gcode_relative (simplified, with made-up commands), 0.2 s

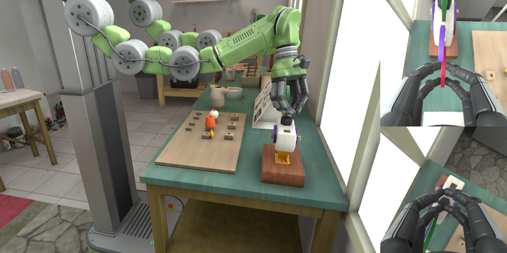R 689 -171 215, 17 -30 -94, -86 -51 0, 0, tips 19 -5 146, 18 8 146, -18 7 146, -18 -6 146. L 678 12 159, 1 -57 -82, -100 -1 0, 1, tips 19 8 146, 18 -9 146, -18 -10 146, -18 7 146. Base. Camera 611 -918 490, -27 87 -41, 96 28 -4

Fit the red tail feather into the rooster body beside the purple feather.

T2 G91 G1 X0.6 Y-0.5 Z-0.7 A0.0 B0.0 C0.0 S0.0
